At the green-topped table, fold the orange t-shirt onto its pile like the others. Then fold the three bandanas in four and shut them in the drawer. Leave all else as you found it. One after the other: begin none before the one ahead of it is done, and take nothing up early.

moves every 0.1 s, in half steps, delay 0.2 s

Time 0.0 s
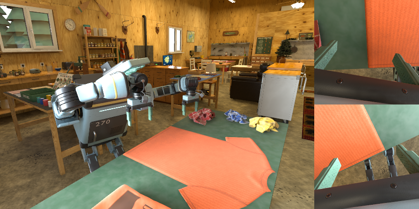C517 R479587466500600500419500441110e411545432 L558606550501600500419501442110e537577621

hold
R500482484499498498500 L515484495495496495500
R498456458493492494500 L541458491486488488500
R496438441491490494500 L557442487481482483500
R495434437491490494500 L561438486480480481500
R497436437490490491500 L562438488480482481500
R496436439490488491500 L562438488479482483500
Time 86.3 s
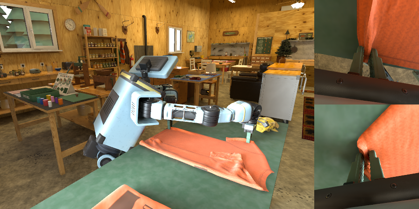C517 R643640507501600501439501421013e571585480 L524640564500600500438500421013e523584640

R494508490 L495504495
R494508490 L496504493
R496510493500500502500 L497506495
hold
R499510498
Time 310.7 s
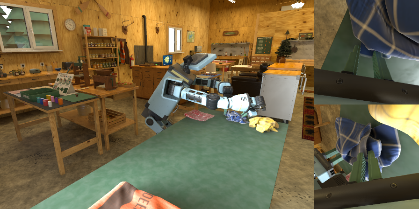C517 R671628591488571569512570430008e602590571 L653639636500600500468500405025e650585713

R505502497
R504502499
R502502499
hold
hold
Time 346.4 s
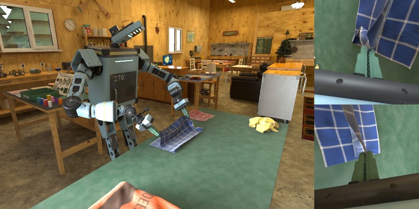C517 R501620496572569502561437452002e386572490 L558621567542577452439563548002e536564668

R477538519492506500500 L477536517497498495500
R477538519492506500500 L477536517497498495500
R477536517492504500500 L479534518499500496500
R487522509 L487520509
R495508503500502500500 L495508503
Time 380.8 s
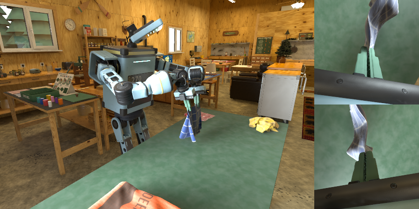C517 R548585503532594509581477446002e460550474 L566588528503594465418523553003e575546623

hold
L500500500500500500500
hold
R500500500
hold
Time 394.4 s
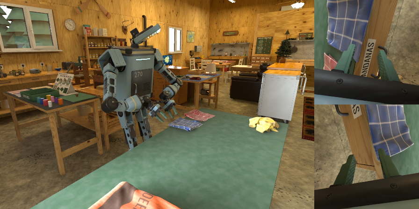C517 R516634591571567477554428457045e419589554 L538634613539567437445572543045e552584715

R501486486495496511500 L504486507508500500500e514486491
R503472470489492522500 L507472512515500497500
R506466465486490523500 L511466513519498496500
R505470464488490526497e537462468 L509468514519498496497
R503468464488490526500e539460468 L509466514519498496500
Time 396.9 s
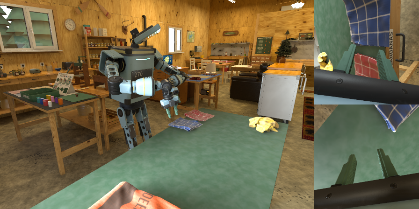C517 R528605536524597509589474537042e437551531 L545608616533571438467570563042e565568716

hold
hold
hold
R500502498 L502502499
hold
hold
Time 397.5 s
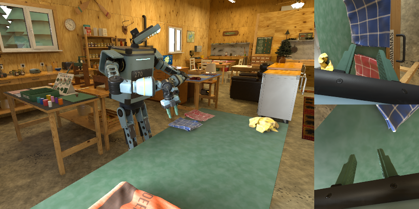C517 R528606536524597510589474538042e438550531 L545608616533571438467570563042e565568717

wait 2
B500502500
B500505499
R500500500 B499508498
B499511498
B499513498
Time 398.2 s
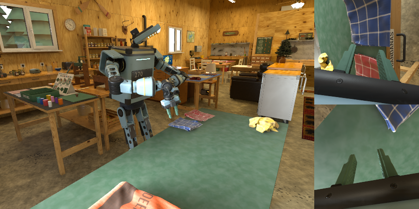C517 R528606536524597510589474538042e438551532 L546608616533571438467570563042e566568717

B499515497
B499517496
B499520496
B498523496
B498525495
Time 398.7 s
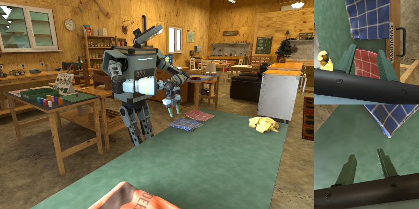C517 R531606542524597509589474537042e441551538 L550608622532571437468570563042e570568722

B498526495
B498528495
B498530494
B498532493
R501500502 B498533493
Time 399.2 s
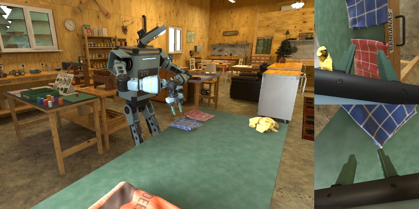C517 R537606553524597509590474535042e447551550 L558608632531571437469570564042e579568732

B498534494
B497536493
B497537493
B497538493
B498538493
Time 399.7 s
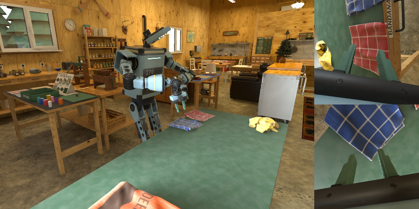C517 R545606567525597508591474533042e455551565 L568608645529571436471570565042e592568744

B498539492
B497539492
B497539492
B497540492
B497540492
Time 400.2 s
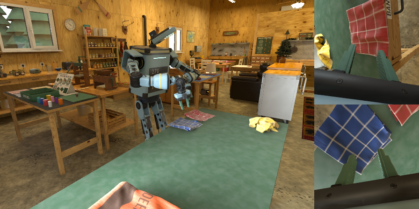C517 R555606582525597508592474530042e464551583 L580608659527571435472570565042e606568757

B498539493
B498538493
B497538493
B497537492
B498536493
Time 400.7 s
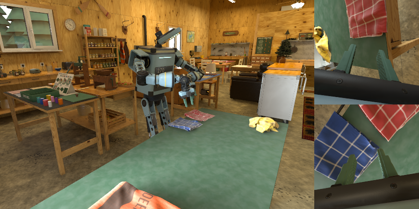C517 R565606597525597507593474528042e474551600 L592608674525571434474570566042e622568771

B498535493
B498533493
B498531494
B497530495
B497529495
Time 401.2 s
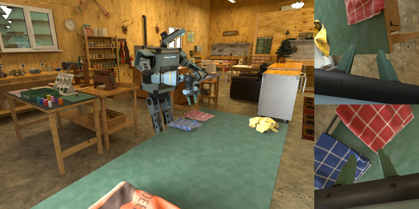C517 R575606610525597506593474525042e484551616 L604608686524571434476570567042e636568782

B498527494
B499525495
B499522496
B499520496
B498518496
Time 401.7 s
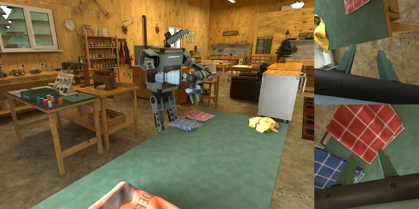C517 R582606620525597506594474523042e492551628 L613608695522571433478570567042e647568791

B498516497
B499513498
B500510498
B500508498
B499506499
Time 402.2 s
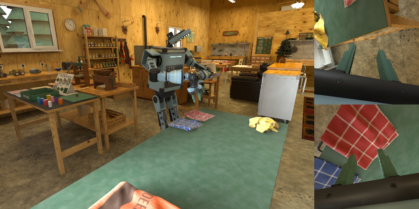C517 R587606626525597505594474522042e497551636 L618608701522571433478571567042e654568797

hold
B500501499
B502503498
B503507496
B505511494
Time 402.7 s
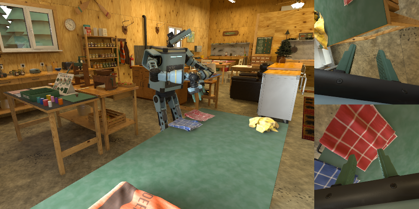C517 R587606627525597505594474522042e498551638 L619608702521571433479571568042e656568798

B506514493
B507517491
B509520489
B510523487
B511526486
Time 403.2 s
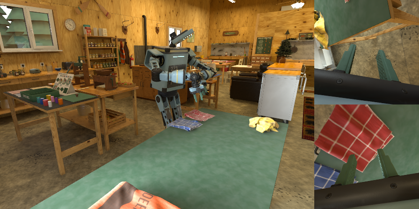C517 R592606628526597504595474519042e503551642 L626608702519571432481570568042e666568797

B512529484
B513531483
B515532482
B516534481
B516535480
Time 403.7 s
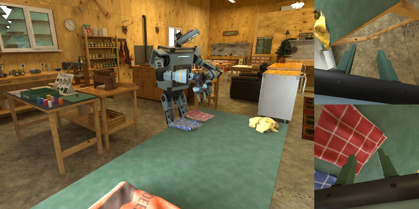C517 R599606630526597503596474514042e510551648 L638608702515571431485570569042e681568795

B516536480
B516538480
B517538479
B517538479
B517538479
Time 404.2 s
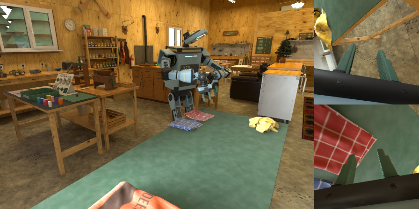C517 R610606632526597501596474506042e523551656 L654608701510571430490570570042e704568790

B516537479
B516536480
B516535481
B515534481
B514532482
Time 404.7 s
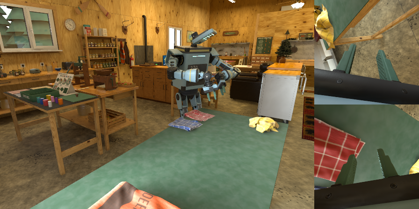C517 R621606633526597499597474498042e536551664 L670608698505571430496570571042e727568783

B513530483
B512528485
B511525486
B510523487
B509520489
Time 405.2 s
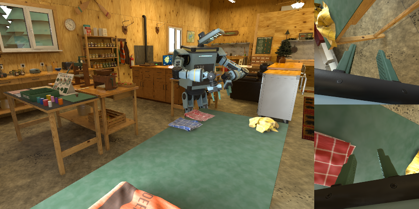C517 R631606633526597497596474492042e548551670 L684608695500571430500570571042e747568776

B507516491
B506513493
B504510495
B502506497
B501503498
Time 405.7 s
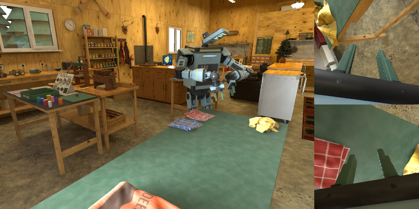C517 R636606632526597496596474489042e556551673 L692608692497571430503570571042e759568770

B503503498
B509506496
B518511492
B526516488
B532521485
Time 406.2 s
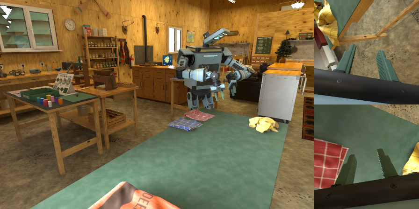C517 R637606631526597496596474487042e557551673 L693608690497571429504571571042e761568768

B538525482
B544528479
B549530477
B552532476
B554534475
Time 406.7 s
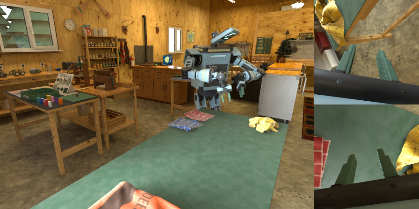C517 R647606617525597494595474481042e569551665 L707608672492571430508571570042e778568747

B555535474
B555535473
B555534474
B553533476
B549531477
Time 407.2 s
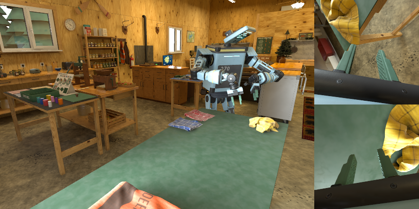C517 R661606592524597492592474471042e590551647 L727608640484571431516570569042e807568704

B544528479
B539525481
B533521484
B527517487
B519512491
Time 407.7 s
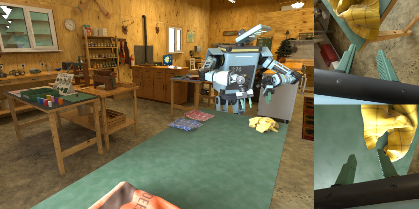C517 R669606574524597490590474464042e600551636 L738609618479571433521570568042e821568678

B511507495
B504503498
hold
hold
hold
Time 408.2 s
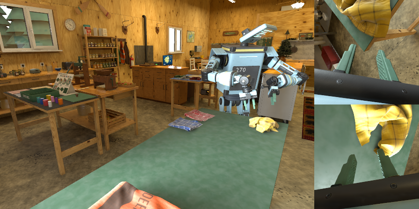C517 R670606569524597489589474462042e605551630 L741608611478571433523570567042e827568666

hold
R499516496498498493496 L499524496488504505500
R496532493495494485494 L495548495475506510503
R494540492494494482500 L496560499471508511500
R494538492492494482500 L494558499471508511500
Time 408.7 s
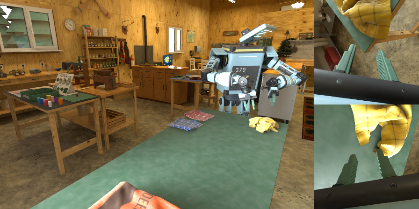C517 R670608568527596489588471464036e604551631 L740612610475566430522575563042e828569668

R494542492494494482500 L495560497472508512500
R496542493494494482496 L495560497472508514503
R496542493494494484500 L496558499470508513500
R494540492494494484500 L496558501471508511500e476544548
R496536493494494482500 L498556501475508510500e473538537
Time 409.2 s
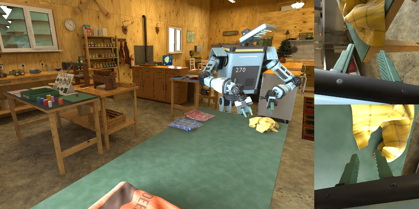C517 R668621566545588485584453472032e601560637 L739630609461539416515592536048e826583686

R496536493495494485500 L496550499477508511500e470532524
R497526495496496491500 L496536501482506506500
L498514501491502502503
hold
L502500500500500500500
